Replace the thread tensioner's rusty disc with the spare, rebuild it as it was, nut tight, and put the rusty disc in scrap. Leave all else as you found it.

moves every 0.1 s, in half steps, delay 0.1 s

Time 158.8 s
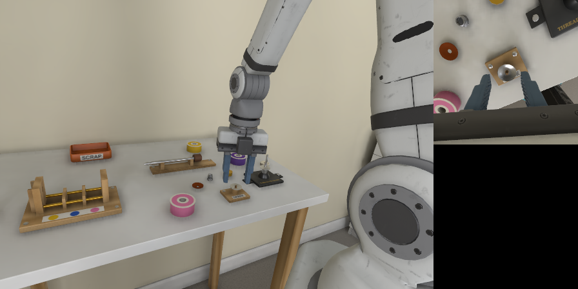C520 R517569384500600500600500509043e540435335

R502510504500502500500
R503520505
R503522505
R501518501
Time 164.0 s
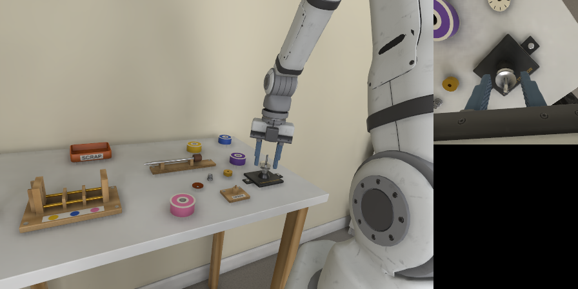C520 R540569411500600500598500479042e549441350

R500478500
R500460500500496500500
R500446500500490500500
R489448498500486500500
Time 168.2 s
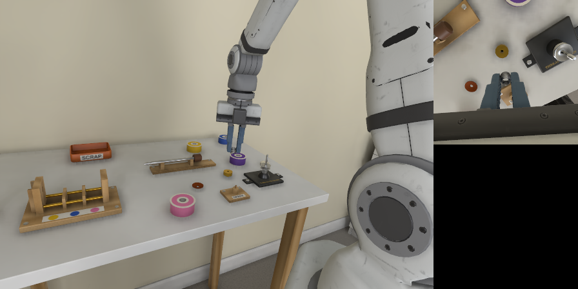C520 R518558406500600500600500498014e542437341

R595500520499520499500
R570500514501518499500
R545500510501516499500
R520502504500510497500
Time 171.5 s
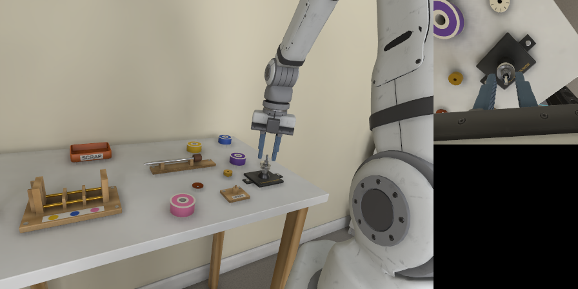C520 R540563411500600500598500479027e549439346

R510476541500504500500
R515506567
R520532589500504500500
R520554592500504500500
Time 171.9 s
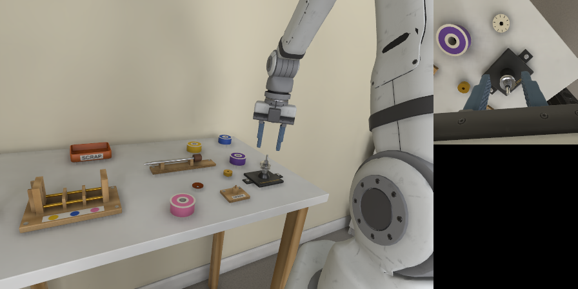C520 R542559421500600500597500476044e550440348

R518568580500504500500
R513564554
R506546529500504500500
R501524511
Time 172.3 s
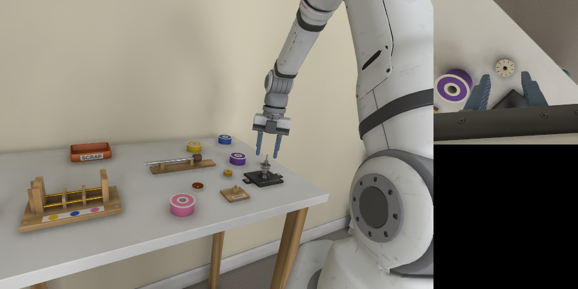C520 R545571435500600499597500474044e551451366

R499508501503502500500
R501502499
hold
R500500500
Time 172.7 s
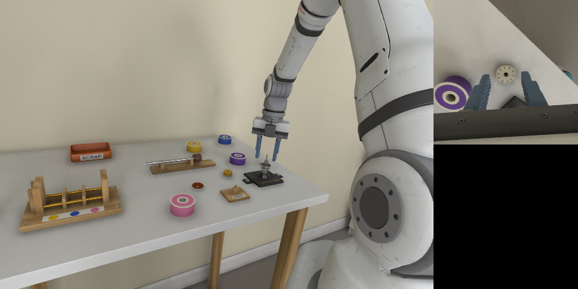C520 R546574437500600500596500472044e551453368

hold
hold
R500512500
R500524500
R500526500
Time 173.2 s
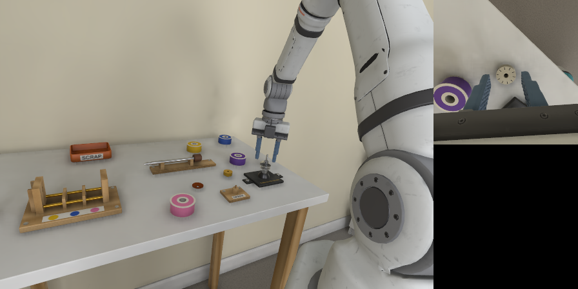C520 R546576437500600500596500472044e551453368

R500520500
R500510500
hold
hold
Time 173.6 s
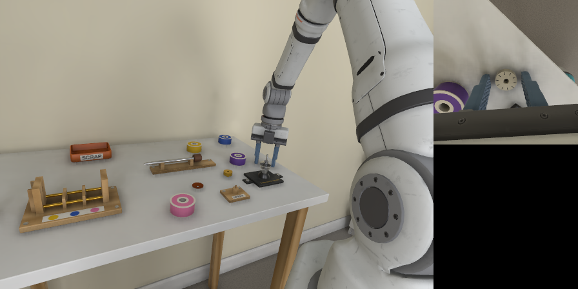C520 R545579437500600500596500472044e551455371

R500500500500500500481
hold
hold
hold
hold
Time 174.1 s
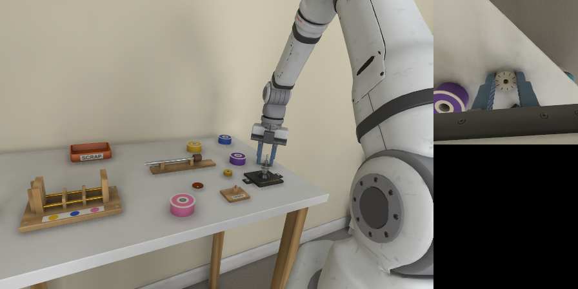C520 R545579437500600500596500472030e551455371

hold
R500494500500500500494
R500482500
R501462499
R500438497500498500500
R496424489500496500500
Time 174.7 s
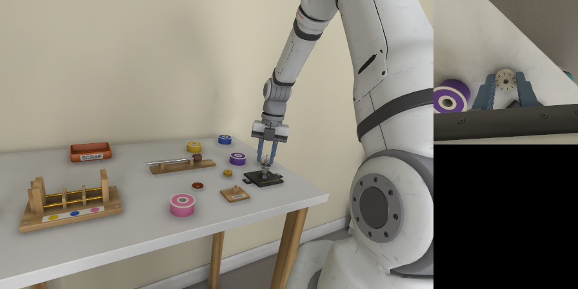C520 R546575437500600500596500472029e551453369

R494424473500496500500
R488440450499496499500
R484462427499496499500
R481482416499496501500
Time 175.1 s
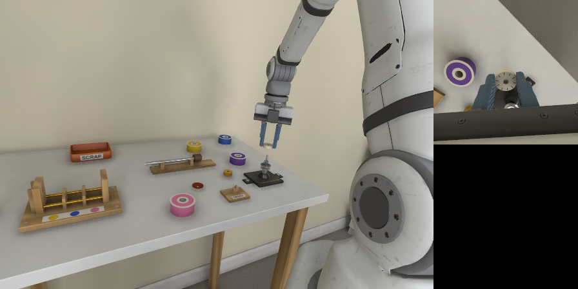C520 R545562433500600501597500475029e551445357

R483494416499496501500
R486498431
R490500454500496500500
R494500476
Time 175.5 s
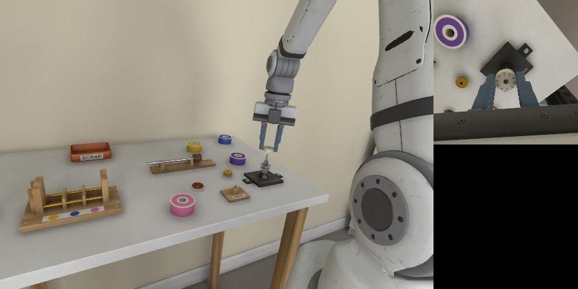C520 R541558414500600500597500478029e550438345

R498500490
hold
hold
hold
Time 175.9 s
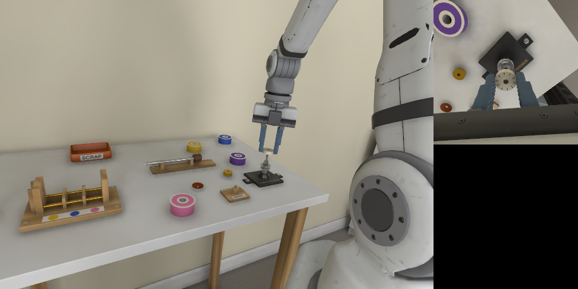C520 R540558411500600500598500479029e550437343

R500504503
R500506503
R500510500
R500512500
R500516500
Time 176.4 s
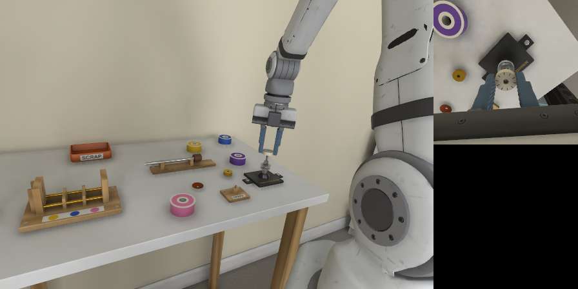C520 R540559411500600500598500479029e550438344

R500520500
R500520500
R500516500
hold
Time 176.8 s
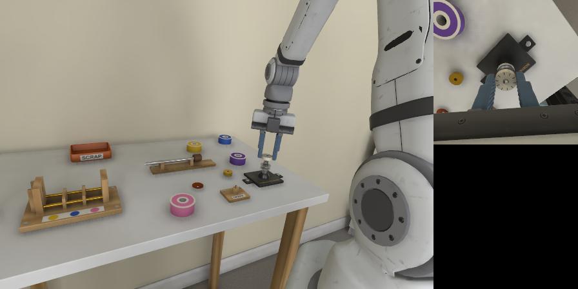C520 R540563411500600500598500479029e549439346

R500504500
hold
hold
R500500500500500500513
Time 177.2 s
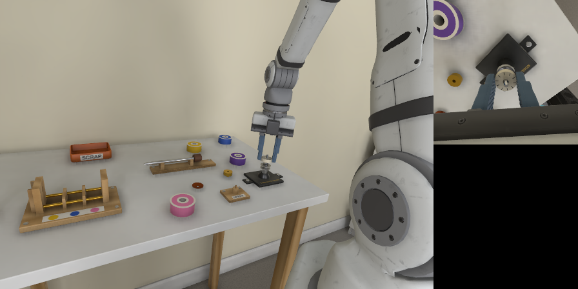C520 R540564411500600500598500479029e549439347

hold
hold
hold
R500498500
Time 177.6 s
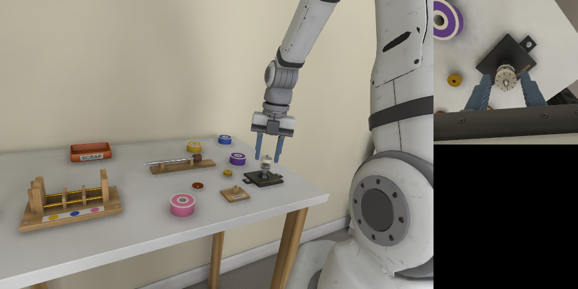C520 R540565411500600500598500479042e549439347

R500488500
R499476499
R493466499500494500500
R480464501500490500500
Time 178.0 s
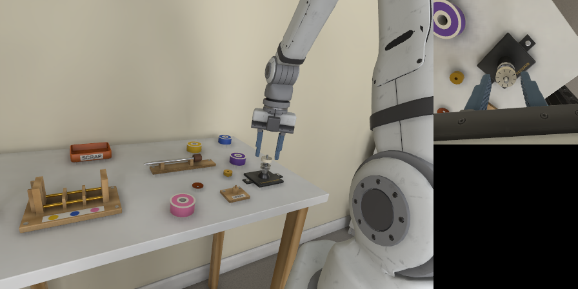C520 R540561411500600500598500480042e549439345

R458478503500488500500
R435498501500488500500
R416524501500488500500
R409544503500488500500
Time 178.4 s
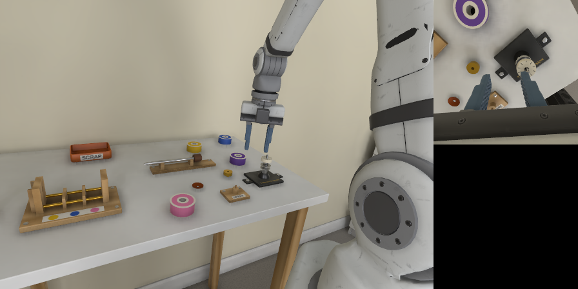C520 R529558411500600500599500488042e547438343

R422558503500488500500
R443560501499488501500
R469546499499488501500
R486528501501488501500
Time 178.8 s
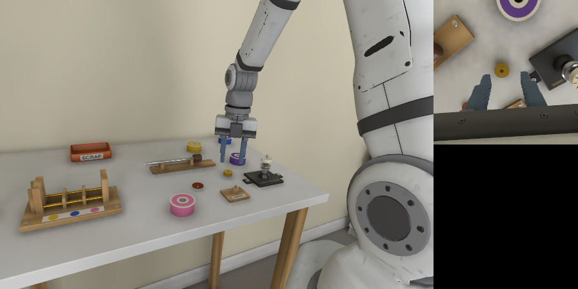C520 R515569412501600500600499496042e538443351

R497512500
R500504500
hold
hold
hold
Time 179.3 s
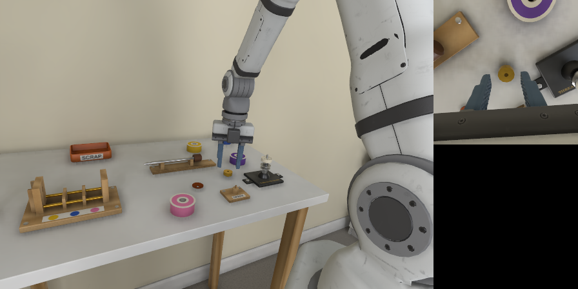C520 R513573412500600500600500502042e536445354

R500512500500500500497
R500526500
R501530499
R501522499
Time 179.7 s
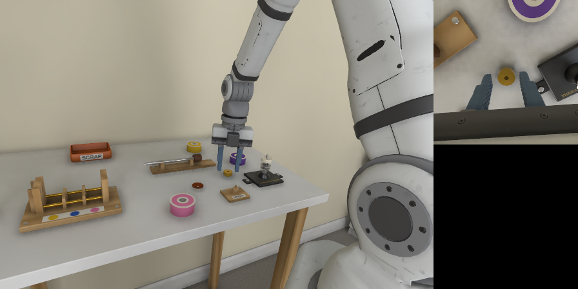C520 R513575412500600500600500502039e535446355

R501512499
hold
hold
R500498500500500500461
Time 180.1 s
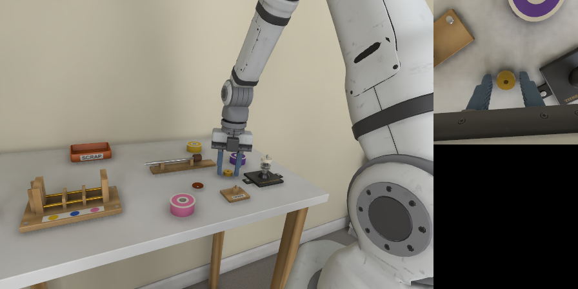C520 R514579412500600500600500502039e535447357

hold
hold
R500500500
hold
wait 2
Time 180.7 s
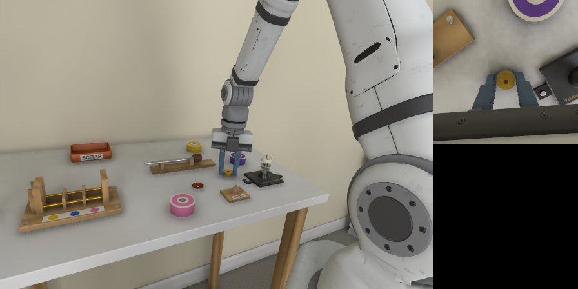C520 R514578412500600500600500502027e535447357

hold
R500498500
R500488500
R500474500
R501450501500502500500
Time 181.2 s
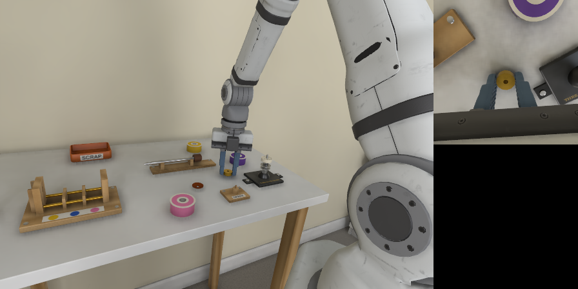C520 R514578412500600500600500502026e535447357

R506430500500504500500
R520424499500506500500
R538430499499506499500
R562450499497506500500
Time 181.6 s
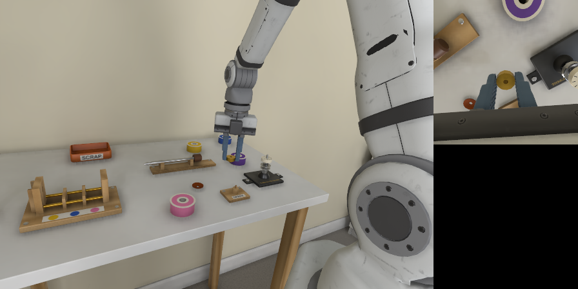C520 R515565412500600501600500499026e539441349

R582472498500506500500
R589490496500506500500
R581496496500506500500
R558500498499506499500
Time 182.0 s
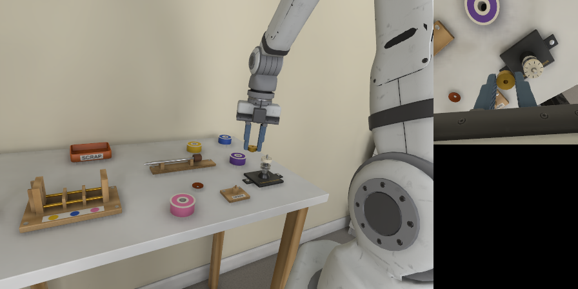C520 R531557411500600500600500495026e547438343

R537500498500504497500
R517500499
hold
hold
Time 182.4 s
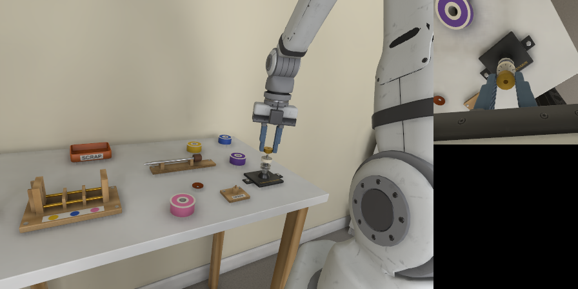C520 R540557411500600500600500492026e550437342

hold
R499502501
R500506500
R500510500
R500510500
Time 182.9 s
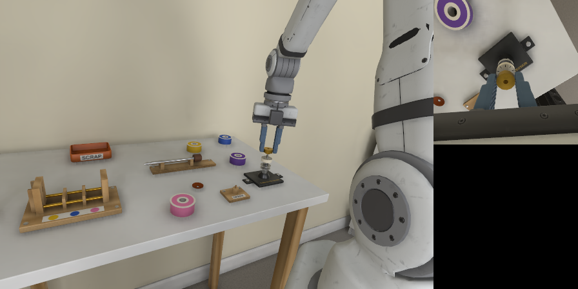C520 R540558411500600500600500492026e550437343

R500512500
R500510500
R500506500
hold
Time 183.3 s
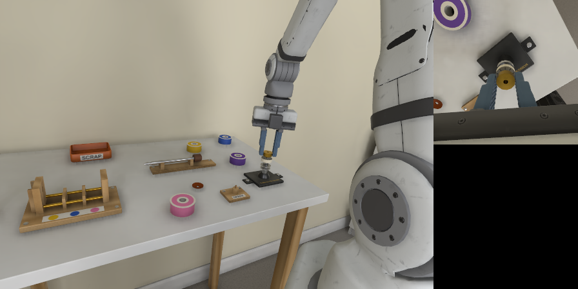C520 R540560411500600500600500492026e550438344

hold
R500502500500550500500
R500502500500600500500
R500502500500622500500
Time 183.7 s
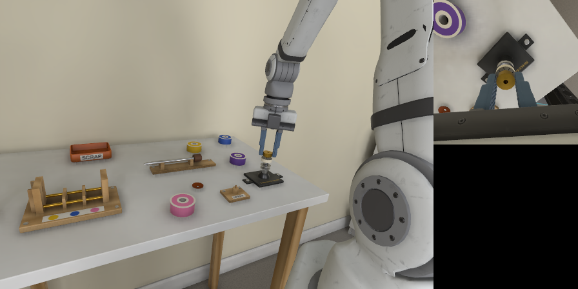C520 R540560411500600500598500479026e550438344

R500502500500624500500
R500502500500624500500
R500502500500622500500
R500502500500622500500
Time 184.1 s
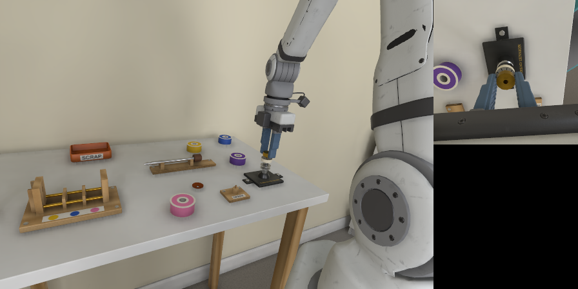C520 R540561411500600500535500406026e550438344

R500502500500624500500
R500502500500624500500
R500502500500624500500
R500502500500624500500
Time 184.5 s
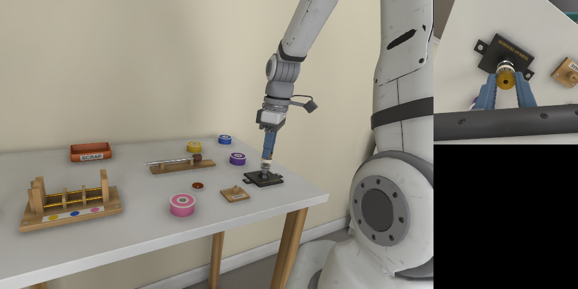C520 R540561411500600500448500414026e550438344

R500502500500622500500
R500502500500622500500
R500502500500624500500
R500502500500624500500
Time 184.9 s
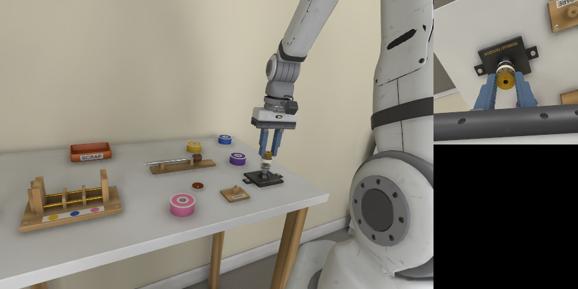C520 R540561411500600500401500487026e550438344

R500502500500622500500
R500502500500622500500
R500504500500624500500
R500504500500624500500
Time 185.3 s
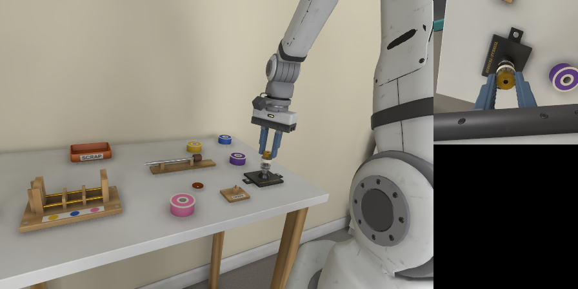C520 R540561411500600500428500569026e550438344

R500504500500622500500
R500504500500622500500
R500504500500624500500
R500504500500624500500
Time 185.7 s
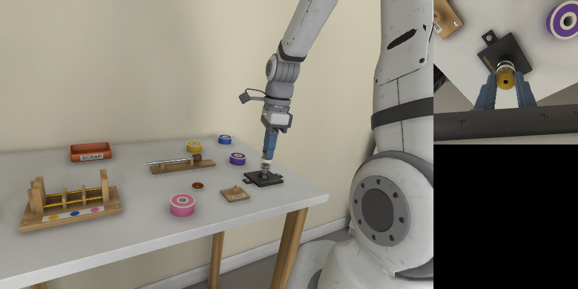C520 R540561411500600501498499600026e550438344

R500504500500624500500
R500504500500622500500
R500504500500614500500
R500504500500574500500
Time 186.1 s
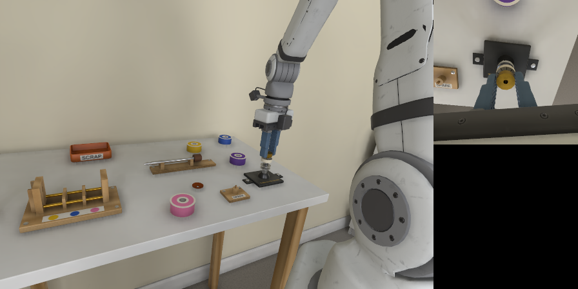C520 R540561411500600500577500564026e550438344

hold
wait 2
R500504500500500500510
R500504500500500500508
hold
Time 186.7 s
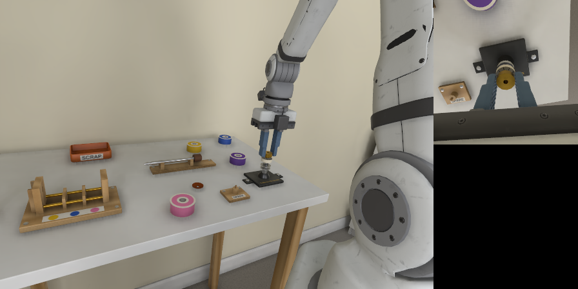C520 R540561411500600500593500536026e550438344

hold
hold
R500498500
R500498500500474500500
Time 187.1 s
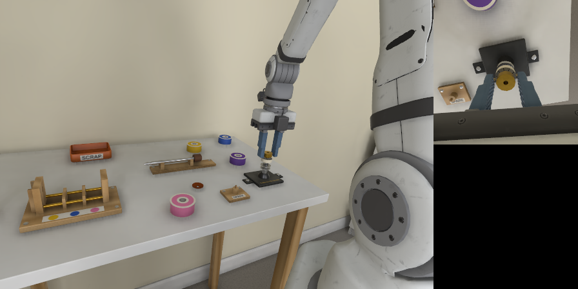C520 R540561411500600500593500536034e550438345

R500500500500426500500
R500500500499392501500
R500500500499380501500
R500500500500378500500
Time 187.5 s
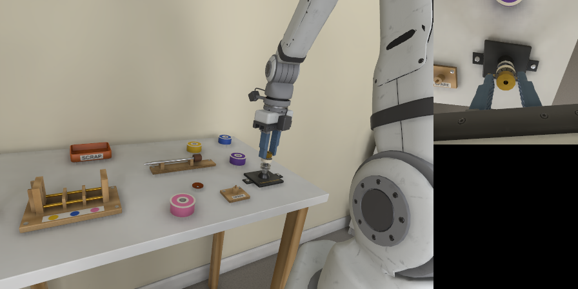C520 R540561411500600500568500574034e550438345

R500500500500376500500
R500500500500378500500
R500500500500378500500
R500500500500378500500
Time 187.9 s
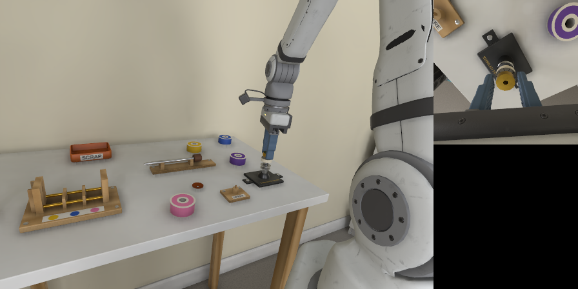C520 R540561411500600500484500599034e550438345

R500500500500378500500
R500500500499378501500
R500498500499378501500
R500500500500378500500
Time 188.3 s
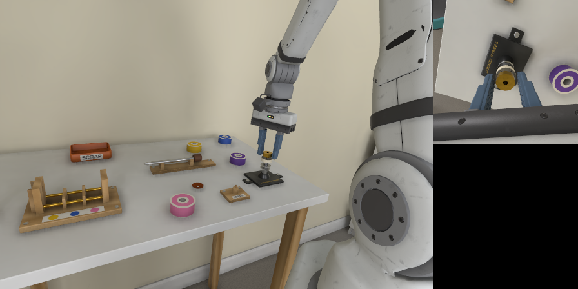C520 R540561411500600500413500549034e550438345

R500500500500376500500
R500500500500376500500
R500500500500378500500
R500500500500378500500
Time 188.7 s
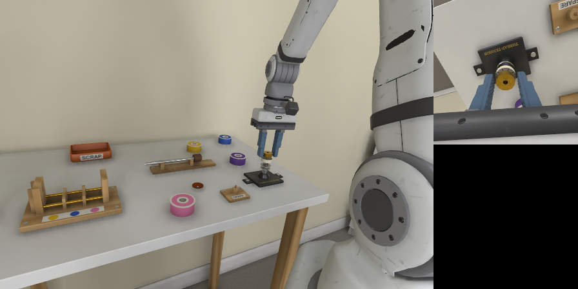C520 R540561411500600500407500462034e550438345

R500498500500378500500
R500500500500378500500
R500500500500378500500
R500500500500378500500
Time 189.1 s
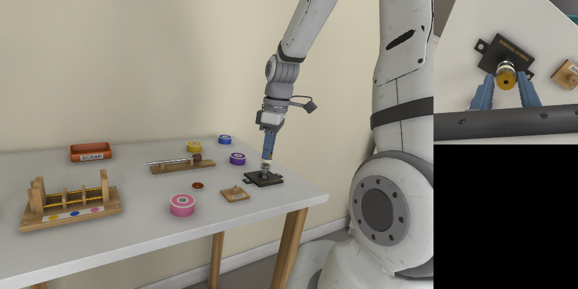C520 R540561411500600500472500404034e550438345

R500500500500378500500
R500500500500404500466
R500500500500452500500
hold
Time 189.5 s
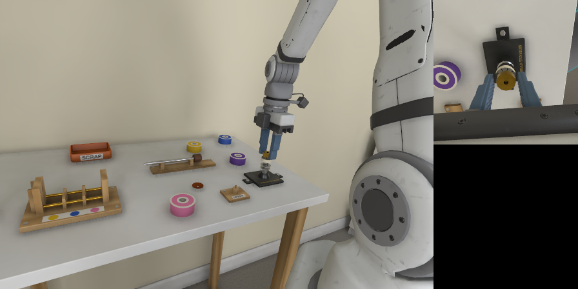C520 R540561411500600500546500411034e549438345

hold
hold
hold
R500498500500526500500
R500498500500574500500
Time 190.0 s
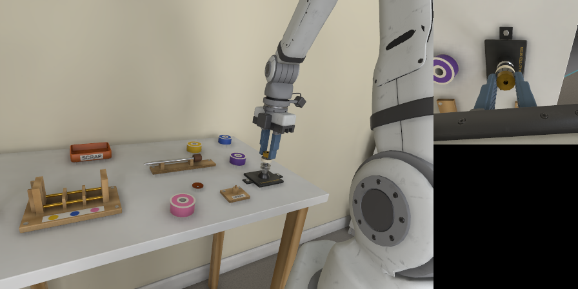C520 R540561411500600500556500417025e549438345

R500498500501610501500
R500498500500620500500
R500498500500622500500
R500498500500622500500
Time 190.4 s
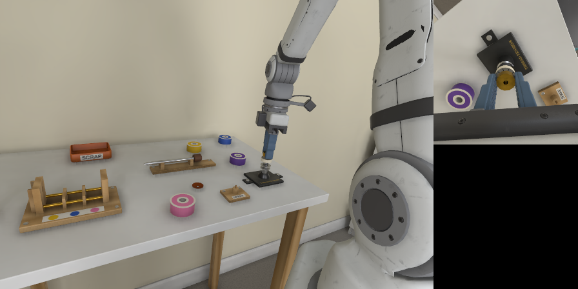C520 R540561411500600500491500400025e550438345

R500498500500622500500
R500498500500622500500
R500500500500622500500
R500500500500624500500
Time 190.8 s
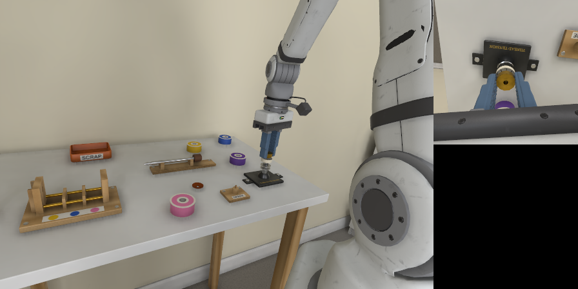C520 R540561411500600500417500445025e550438345

R500500500500624500500
R500500500500622500500
R500500500499622499500
R500500500499622499500
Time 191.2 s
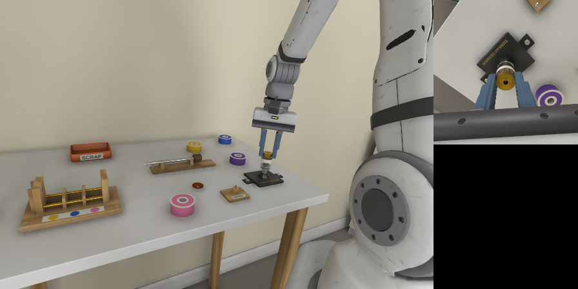C520 R540561411500600500405500531025e550438345

R500500500500622500500
R500500500500622500500
R499500501500622500500
R499500501500622500500
